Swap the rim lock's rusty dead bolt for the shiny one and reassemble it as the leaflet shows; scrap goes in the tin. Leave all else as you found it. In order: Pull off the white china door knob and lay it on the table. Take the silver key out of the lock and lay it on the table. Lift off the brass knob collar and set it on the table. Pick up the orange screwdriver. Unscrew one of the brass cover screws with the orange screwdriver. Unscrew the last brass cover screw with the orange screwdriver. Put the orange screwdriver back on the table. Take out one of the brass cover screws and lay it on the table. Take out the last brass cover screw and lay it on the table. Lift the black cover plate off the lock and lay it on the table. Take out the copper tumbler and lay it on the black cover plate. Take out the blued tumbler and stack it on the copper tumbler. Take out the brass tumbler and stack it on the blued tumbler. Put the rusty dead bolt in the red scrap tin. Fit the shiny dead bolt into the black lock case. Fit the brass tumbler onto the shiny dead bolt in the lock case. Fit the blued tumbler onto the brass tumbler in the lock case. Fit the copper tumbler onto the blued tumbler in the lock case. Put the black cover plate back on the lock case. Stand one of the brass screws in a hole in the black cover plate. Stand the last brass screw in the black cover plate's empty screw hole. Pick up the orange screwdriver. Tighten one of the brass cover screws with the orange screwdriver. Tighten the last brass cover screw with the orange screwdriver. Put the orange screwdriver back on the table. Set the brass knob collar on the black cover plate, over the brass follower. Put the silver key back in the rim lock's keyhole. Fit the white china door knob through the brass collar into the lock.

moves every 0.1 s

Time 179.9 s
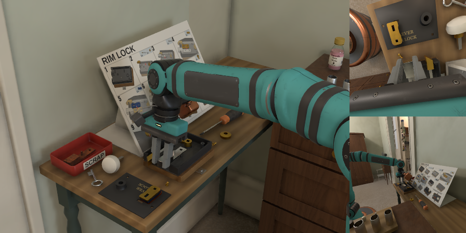C530 R492671481491599488420500560023

R499501499
R500501500
R501501500
hold
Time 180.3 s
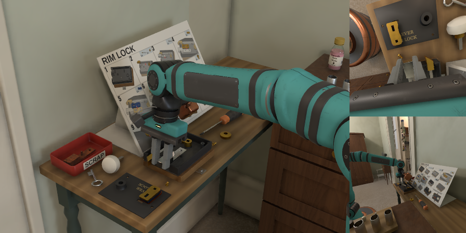C530 R492672481491599488420500560023

hold
hold
R499499500
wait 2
R498499499
R499499498
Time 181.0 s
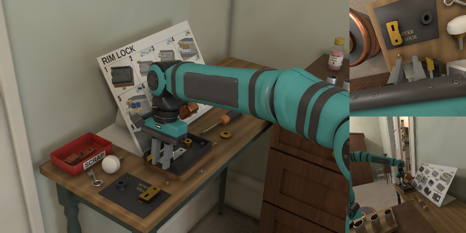C530 R492672481492599488420501561023

R500499498
R501499498
hold
R502499500
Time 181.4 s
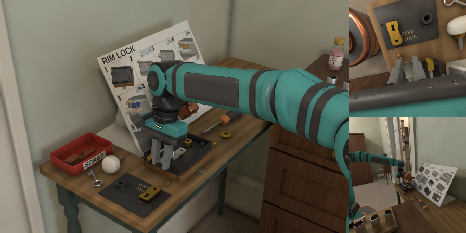C530 R492672481491599488420500560023

R501499500499500501500
R500499501
hold
R499498501
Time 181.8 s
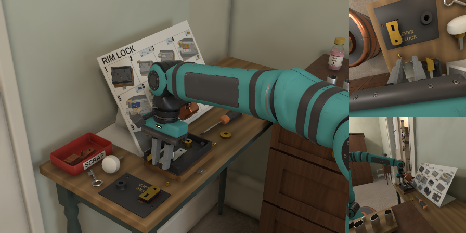C530 R492673481491599487420500560023

R498498500
R499498500
R500498499
hold
hold
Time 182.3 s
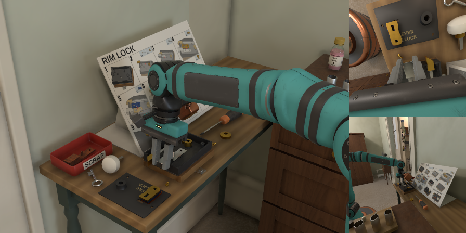C530 R492673481491599487420500560023

R500502499
R500506499
R500509499
R500510499
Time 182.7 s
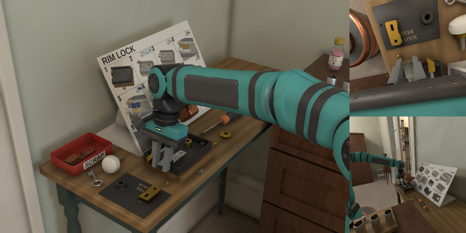C530 R492675481491599488420500560023

hold
R500504499500500500512
hold
hold
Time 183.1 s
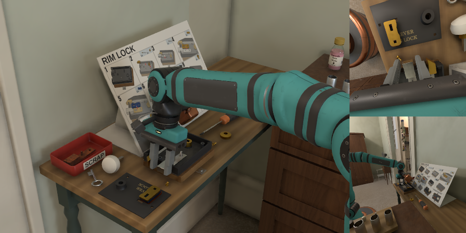C530 R492676481491599488420500560035

hold
R501497499
R501486500
R501474500
R501467499
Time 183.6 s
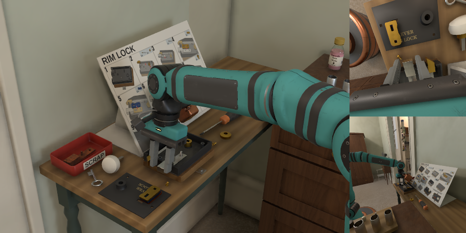C530 R492673481491599487420500560035

R500468497501500500503
R498479490502500499500
R495492481505500497500
R491509470508499494500
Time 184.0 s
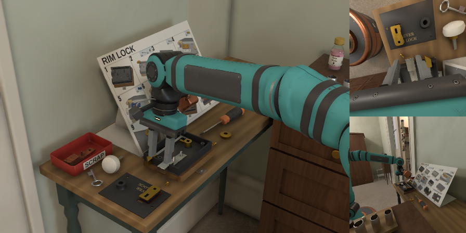C530 R491666479492599490420500560038

R489521464510499492500
R490527468509500493500
R493526476
R497518486
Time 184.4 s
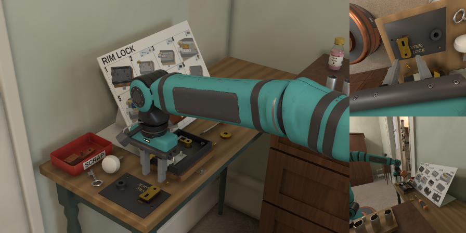C530 R488673469500600499420500560038

hold
hold
hold
hold
R501504499
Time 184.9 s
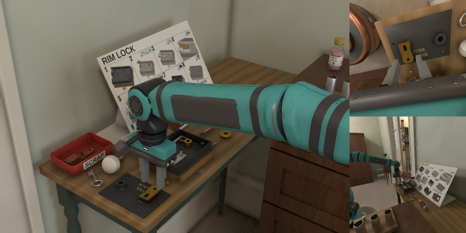C530 R488676467500600500420500560038

R501510499
R501514499
R501514499
R501510499
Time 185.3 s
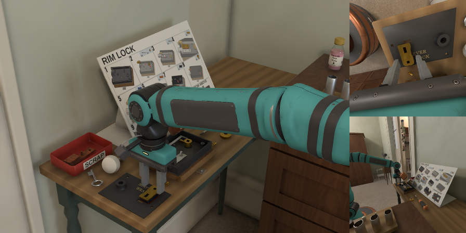C530 R488680467500600500420500560038

hold
hold
hold
R501499500500500500462
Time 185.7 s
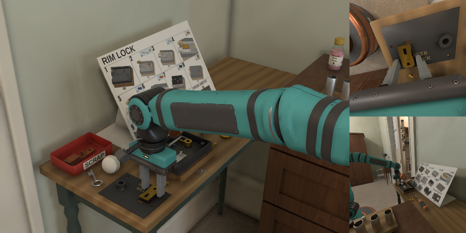C530 R488681467500600500420500560038

hold
hold
R501499499
R501494499
R501485499
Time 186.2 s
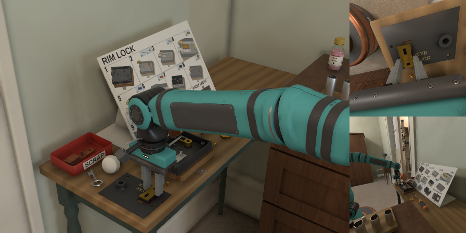C530 R488681467500600500420500560027

R503477503
R507472511
R514472523
R521474536
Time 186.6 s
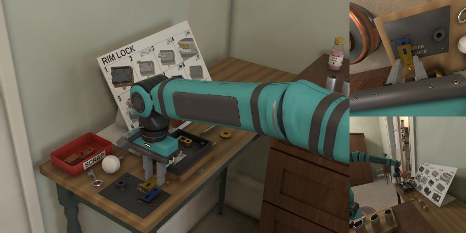C530 R489674470500600500420500560027

R528478547
R531482553
R531488553
R530495550
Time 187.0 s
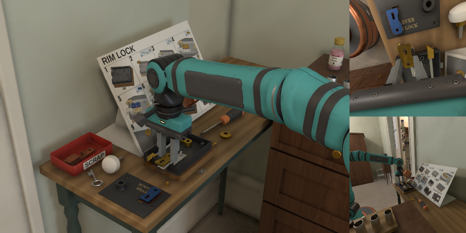C530 R498668486500600499420500560027

R525503541
R518509529
R510511516
hold
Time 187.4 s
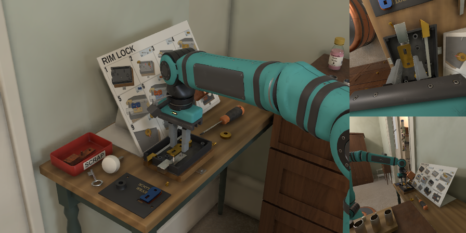C530 R504670497500600499420500560027

R502503502
hold
hold
hold
R500502498
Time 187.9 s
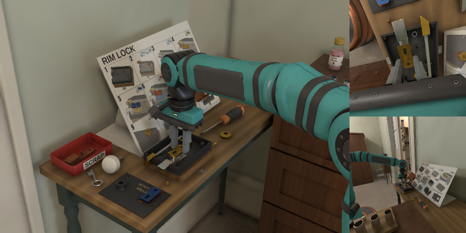C530 R505671498500600500420500560027

R500505497
R500508497
R500508498
hold
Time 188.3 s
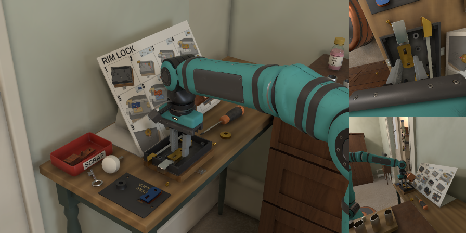C530 R504674498500600500420500560027

hold
R501500500
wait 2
R501503499
R501507499
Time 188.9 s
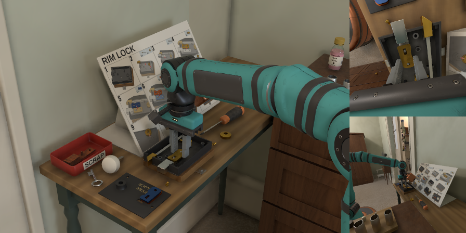C530 R505675498500600500420500560027

R500507499
R500504499500500500511
hold
hold
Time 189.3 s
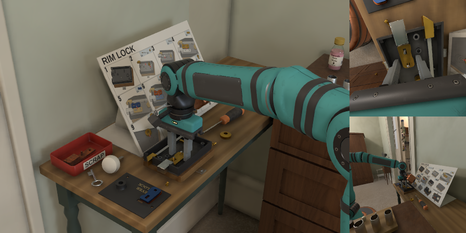C530 R504677498500600500420500560038

hold
R501497499
R501486499
R501474499
R499468497
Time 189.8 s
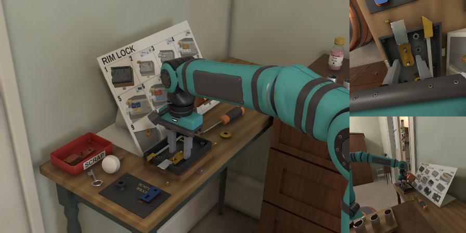C530 R504674498500600500420500560038

R497470493
R489479479
R481489464
R474500451
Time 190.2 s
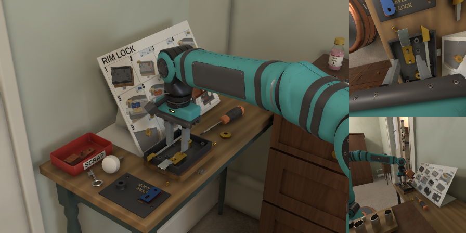C530 R503666494500600500420500560038

R470509444
R470517443
R471522447
R478523458
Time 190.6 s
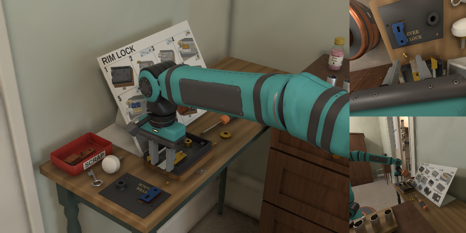C530 R493670477500600500420500560038

R485523470
R492516483
hold
hold
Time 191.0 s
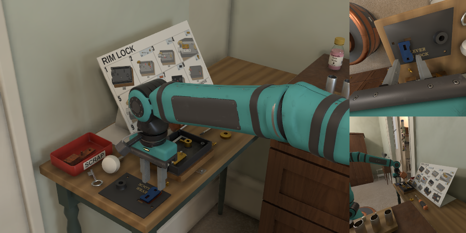C530 R488677467500600500420500560038

hold
hold
R501505499
R502510499
R502514500
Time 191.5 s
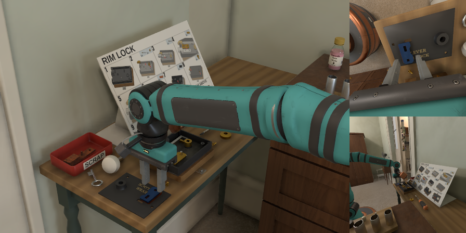C530 R488678467500600500420500560038

R502514500
R501510500
hold
hold
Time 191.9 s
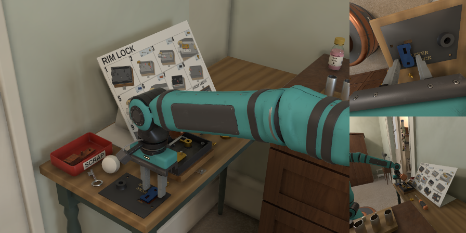C530 R488682467500600500420500560038

R501500499
R501499499500500500462
hold
hold
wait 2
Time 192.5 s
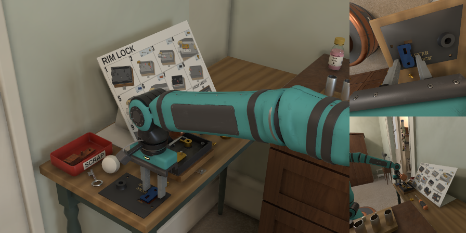C530 R488682467500600500420500560028

hold
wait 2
R501494500
R501485500
R502475503
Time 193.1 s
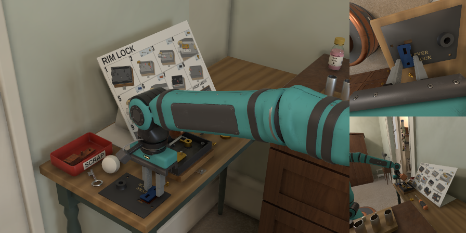C530 R488681467500600500420500560027

R506467508
R512465520
R520467534
R526474546
